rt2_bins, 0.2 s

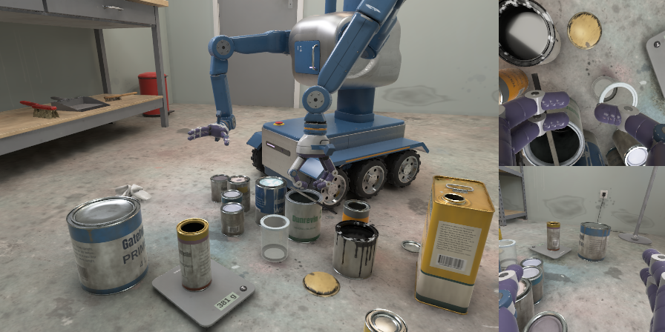R 542 -101 240, 66 75 -7, 75 -64 15, 126, tips 0 -75 146, 12 74 147, -12 74 147. L 452 427 212, 11 11 -99, 98 -19 9, 24, tips 0 21 129, 12 -20 130, -12 -20 130. Camera 971 1069 566, -43 -84 -33, -89 46 -1

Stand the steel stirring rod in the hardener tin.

0 128 128 128 128 128 128 0 128 128 128 128 128 128 128 128 128 105 130 127 115 137 151 206 128 128 128 128 128 128 128 128 128
